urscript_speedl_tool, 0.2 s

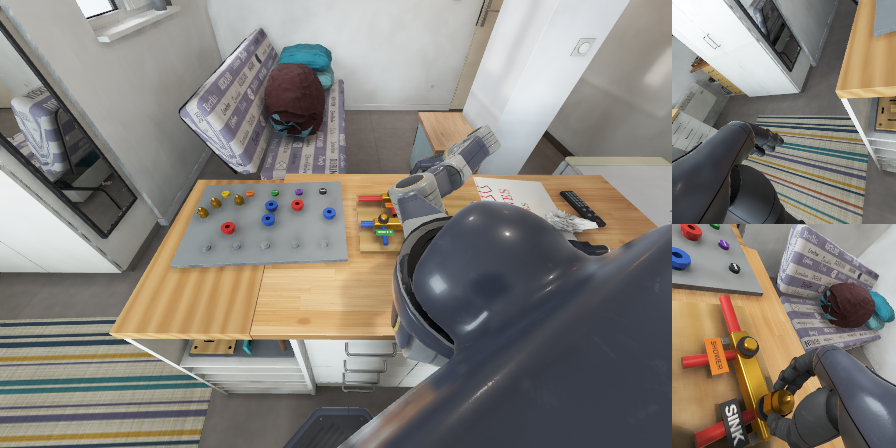R 287 556 667, 0 100 0, -66 0 75, 23, tips 15 30 124, 24 68 125, 7 67 125, -10 43 56, -22 42 51. L -508 485 -36, 0 100 0, 71 0 -71, 96, tips 15 12 123, 21 -106 124, 4 -106 125, -13 -107 122, -28 -104 102. Base. Head -45 48. Camera 1550, 0 74 67, 100 0 0

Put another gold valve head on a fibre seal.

speedl(in_tool([0.001, -0.002, 0.021, 0.00, 0.00, 0.00]), a=5) # right
rq_move(234) # right
set_thumb([0.000, 0.000, 0.000]) # right
set_index([0.000, 0.000, 0.000]) # right
set_middle([0.000, 0.000, 0.000]) # right
set_ring([0.000, 0.000, 0.000]) # right
set_little([0.000, 0.000, 0.000]) # right
speedl(in_tool([0.000, 0.000, 0.000, 0.00, 0.00, 0.00]), a=5) # left
rq_move(0) # left
set_thumb([0.000, 0.000, 0.000]) # left
set_index([0.000, 0.000, 0.000]) # left
set_middle([0.000, 0.000, 0.000]) # left
set_ring([0.000, 0.000, 0.000]) # left
set_little([0.000, 0.000, 0.000]) # left
set_base([0.000, 0.000, 0.00])
set_head([0.00, 0.00])
